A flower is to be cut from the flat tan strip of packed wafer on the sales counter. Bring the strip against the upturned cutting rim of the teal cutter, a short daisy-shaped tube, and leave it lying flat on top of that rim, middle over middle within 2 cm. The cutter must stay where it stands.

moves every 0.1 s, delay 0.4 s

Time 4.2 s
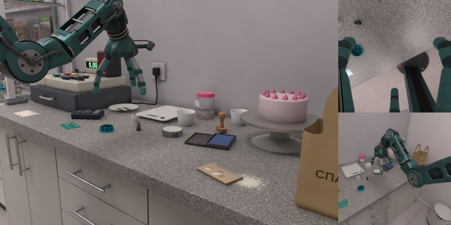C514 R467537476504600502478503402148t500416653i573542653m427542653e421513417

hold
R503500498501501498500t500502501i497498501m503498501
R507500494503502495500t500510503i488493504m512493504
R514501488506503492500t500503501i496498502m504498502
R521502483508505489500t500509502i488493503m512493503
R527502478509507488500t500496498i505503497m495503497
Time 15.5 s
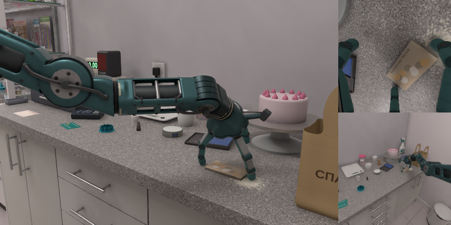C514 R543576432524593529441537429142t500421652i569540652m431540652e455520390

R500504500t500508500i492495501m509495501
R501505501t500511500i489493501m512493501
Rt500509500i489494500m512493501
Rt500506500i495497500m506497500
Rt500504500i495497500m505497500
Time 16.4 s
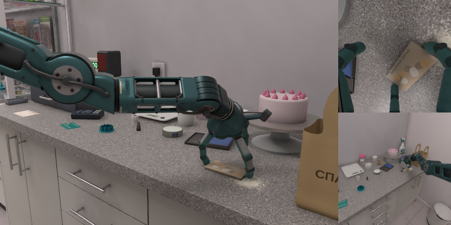C514 R543576432524593528441537429120t500433653i559534652m440535652e456518391

hold
hold
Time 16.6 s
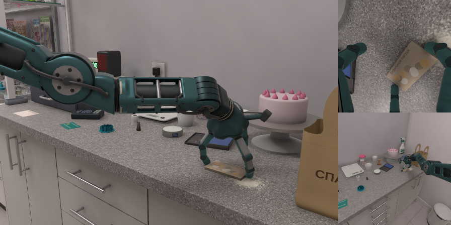C514 R543576432524593528441537429119t500434653i559534652m440534652e456518391

hold
hold
hold
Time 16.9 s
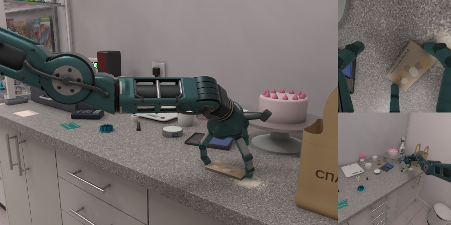C514 R543576432524593528441537429118t500432653i558534652m442533652e456518391

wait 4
R500502500
R500500500
R499496501
R499491501
R498484501500501500500
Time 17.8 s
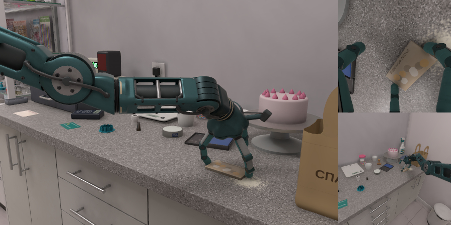C514 R543576432524593528441537429117t500432653i558533652m443533652e456518391

R496480502
R494481505
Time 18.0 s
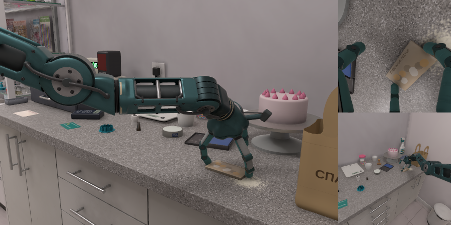C514 R543576432524593528441537429117t500432653i558533652m443533652e455519391

R493485507
R495491505
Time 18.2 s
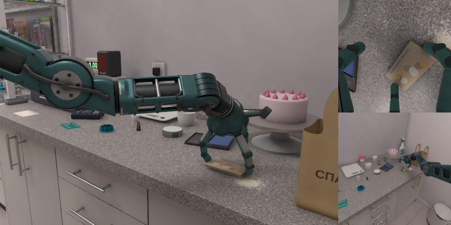C514 R543574433524593529441537429116t500433653i557533652m443533652e455520390

hold
R500500500
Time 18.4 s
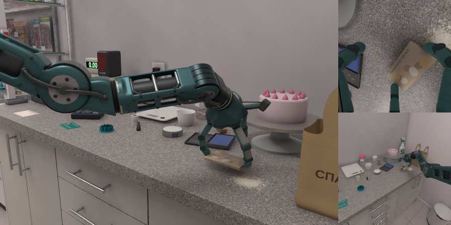C514 R542569433524593528440537429116t500433653i557533652m443533652e453522391

hold
R499499501
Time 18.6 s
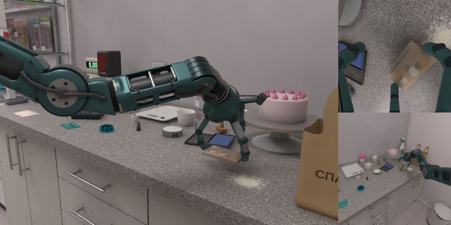C514 R541566435524593528440537429116t500433653i557533652m443533652e452524391

R493498506500498500500
R486497513500496500500
R477496520500495500500
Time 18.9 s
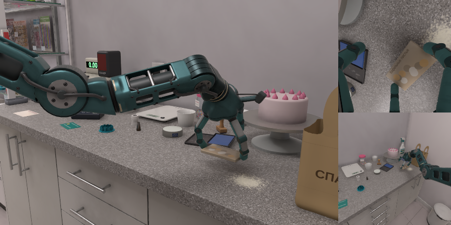C514 R540566435524593528440537429116t500433653i557533652m443533652e452524392

R470494527500494500500
R465494531500493500500
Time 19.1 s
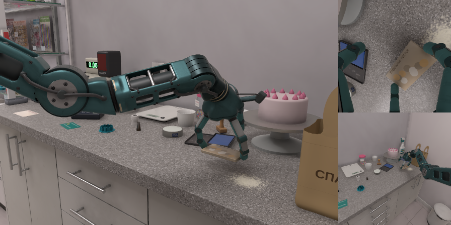C514 R540566435524593528440537429116t500433653i557533652m443533652e452525392

R462494534500492500500
R460495534500492501500
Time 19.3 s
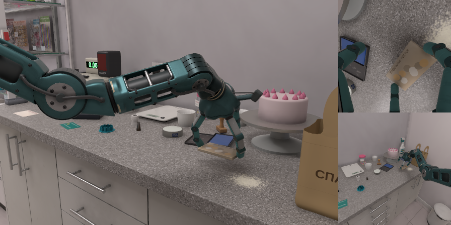C514 R537565438523593529442537427116t500433653i557533652m443533652e450527393

R461496534500492501500
R461497535500492500500
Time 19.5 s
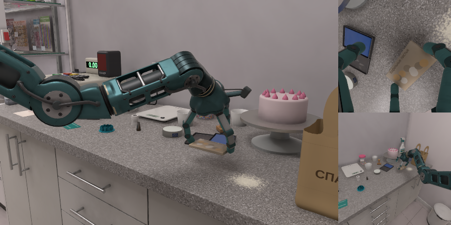C514 R531564443522593530446537425116t500433653i557533652m443533652e447531395

R461497535500491500500
R461497534500491501500
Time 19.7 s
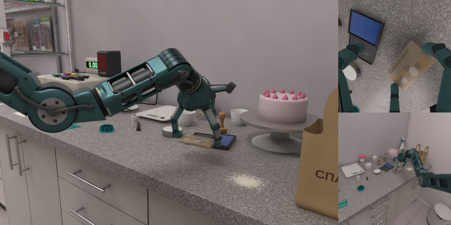C514 R523563451521593531450537422116t500433653i557533652m443533652e442535398

R461498534500492501500
R461498534501492500500
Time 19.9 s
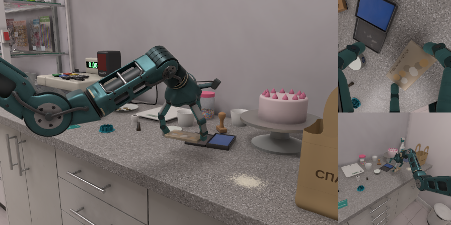C514 R514562458518593532455537419116t500433653i557533652m443533652e438537401

R461499534501492500500
R461500534500492501500
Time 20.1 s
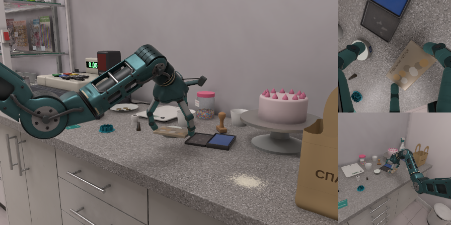C514 R505561466517593533460537416116t500433653i557533652m443533652e435540404

R461500535500491501500
R461501535500491500500
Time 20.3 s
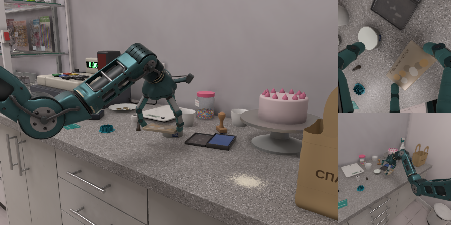C514 R496561474514593534465537414116t500433653i557533652m443533652e431541407

R461502534500492500500
R461503534500492500500
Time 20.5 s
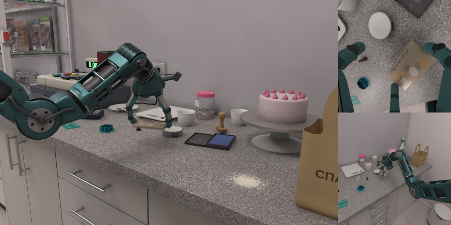C514 R487560482512593535471537412116t500433653i557533652m443533652e428542410

R461504534501492500500
R462505533501492500500
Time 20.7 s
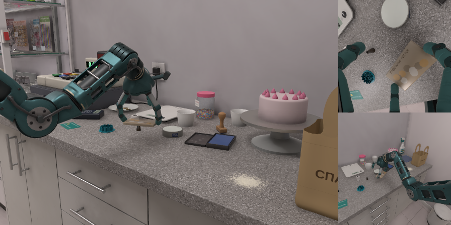C514 R479560489509593536477537410116t500433653i557533652m443533652e425542414

R465507531500492500500
R469510528500493501500
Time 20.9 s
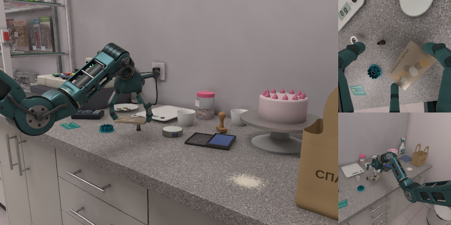C514 R470561497507593536482537409116t500433653i557533652m443533652e421542417

R474512523500495501500
R481514516501496500500
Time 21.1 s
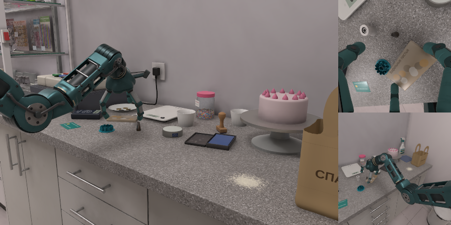C514 R461562505505593537488537408116t500433653i557533652m443533652e418542421

R487515511501497500500
R493514505
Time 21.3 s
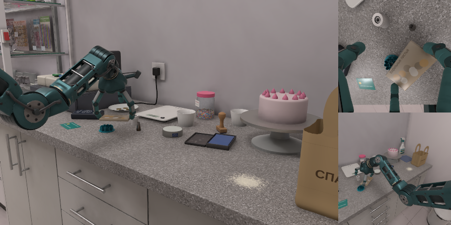C514 R453563512503593537494537407116t500433653i557533652m443533652e415541424

R498510501
hold
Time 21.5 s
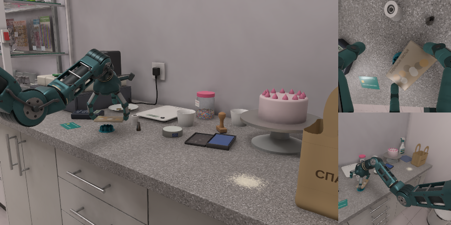C514 R447566517501593537497537407116t500433653i557533652m443533652e413540427

R501502500
hold
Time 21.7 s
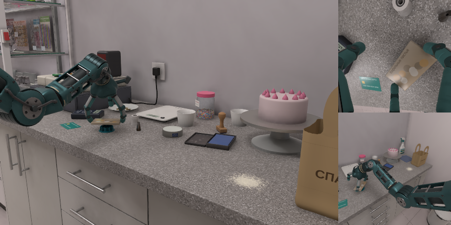C514 R444570520500593537500537407116t500433653i557533652m443533652e412540427

hold
hold
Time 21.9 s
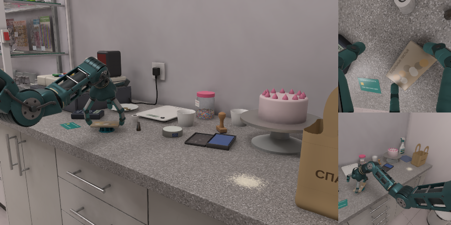C514 R443572520500593537500537407116t500433653i557533652m443533652e411541427

Rt500498500i497498501m502499501
Rt500494500i504502501m496503501
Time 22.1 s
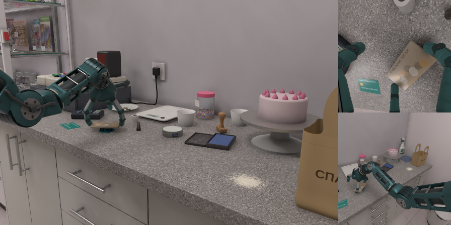C514 R443572520500593537500537407116t500433653i557533652m443533652e411541427

Rt500491500i509505501m491505501
Ri509505500m491505500
hold
Rm498501500
hold
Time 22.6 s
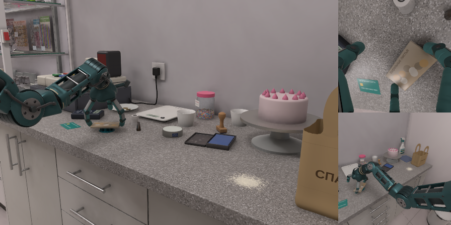C514 R444572520500593537500537407119t500430653i558534653m442534652e411541427

R500498500
R500491500
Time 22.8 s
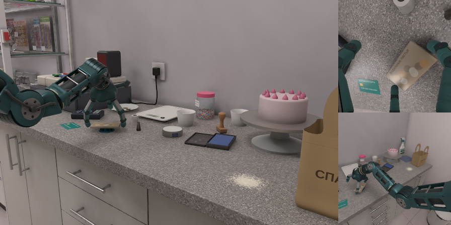C514 R444573520500593537500537407134t500424653i565537653m435537653e411541427

R500483500
R499473499500500498500
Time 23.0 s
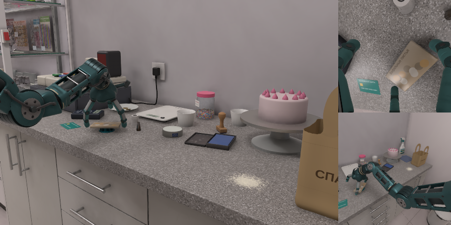C514 R444573520500593537500537407137t500423653i567538653m433539653e411541427

R498465497501501495500t500497500i502501500m498501500
R496461493502502492500t500493500i506504500m494504500
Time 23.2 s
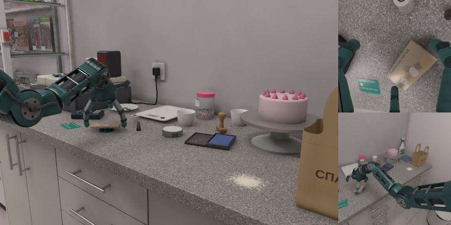C514 R444572520500593537500537407137t500423653i567538653m433539653e411541427

R494461488503502490500t500493500
R492467484503502491500
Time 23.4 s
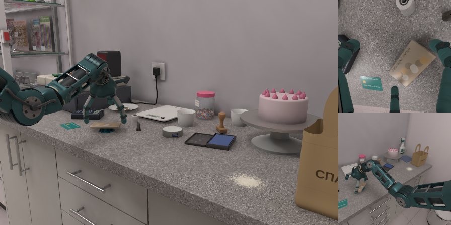C514 R444567520500593537500537407137t500423653i567538653m433539653e411540428

R492475483502501493500
R493483484500500496500
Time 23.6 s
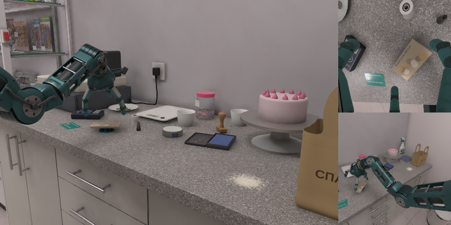C514 R443559519505592539501539408141t500421653i568539653m432539653e411540428

R495489487
R497495493500500500500
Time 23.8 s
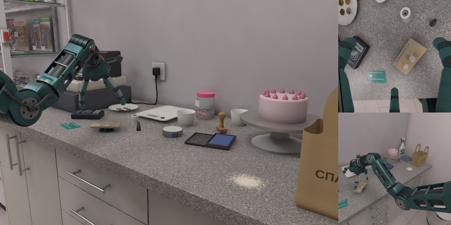C514 R442550516513590541502541409148t500416653i573542653m427542653e409541428

hold
hold
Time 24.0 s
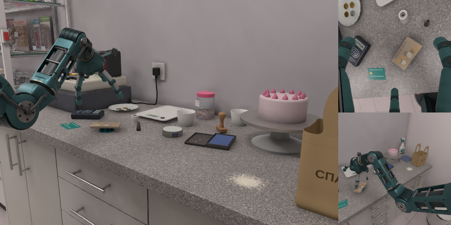C514 R440546512517589542504542409148t500415653i573542653m427542653e408543427

hold
hold
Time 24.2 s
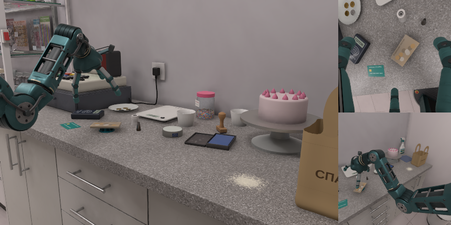C514 R439544510518589542504542409148t500415653i573542653m427542653e407543426

hold
hold
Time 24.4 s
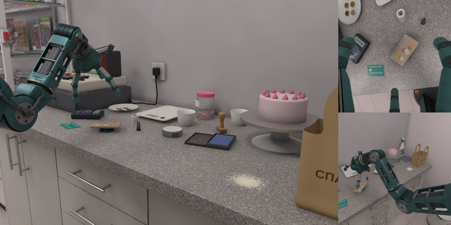C514 R439544510518589542504542409148t500415653i573542653m427542653e407544426

hold
hold
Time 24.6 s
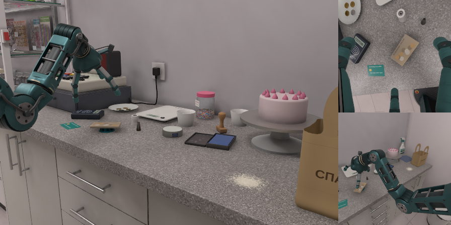C514 R439544510518589542504542409148t500415653i573542653m427542653e407543426

hold
hold
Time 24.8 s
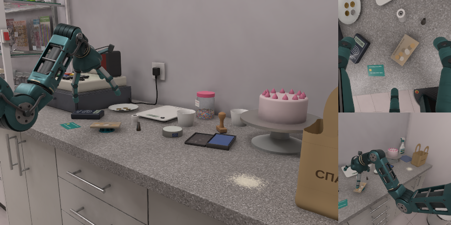C514 R439544510518589542504542409148t500415653i573542653m427542653e407543426

hold
hold
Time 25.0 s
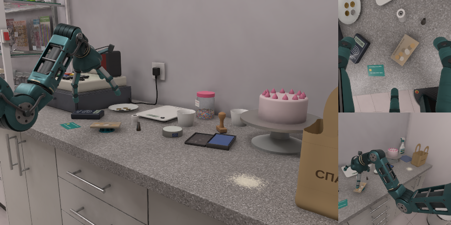C514 R439544510518589542504542409148t500415653i573542653m427542653e407543426

done
